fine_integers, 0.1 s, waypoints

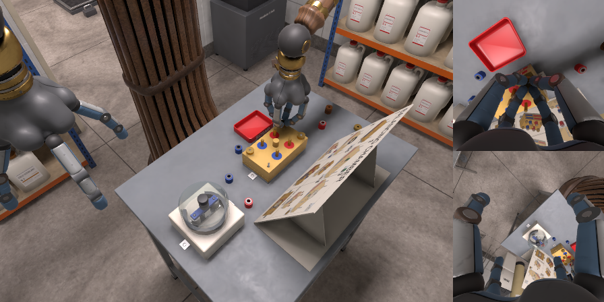R 412 -628 373, 0 0 -100, 10 99 0, 195, tips 0 -110 179, 109 0 179, 0 109 179, -109 0 179. L 523 -48 93, 0 0 -100, -16 99 0, 13, tips 0 17 178, 18 1 179, 0 -16 179, -15 -1 178. Base. Camera 868 -687 816, -43 46 -78, 76 65 -5
41237,-62760,37258,-1606,-31366,3,19540,0,-10964,17891,10943,2,17897,0,10943,17897,-10941,1,17898,52305,-4827,9324,2500,-31270,19,1344,0,1659,17833,1753,60,17866,14,-1645,17883,-1470,-89,17829,0,0,0

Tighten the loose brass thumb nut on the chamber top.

41246,-62708,37255,-1607,-31368,5,19540,0,-10956,17894,10935,2,17900,0,10936,17900,-10936,2,17900,52228,-4795,9096,2415,-31273,-1,1445,0,1631,17881,1934,217,18077,0,-1633,17836,-1524,-129,17834,-7,22,-4
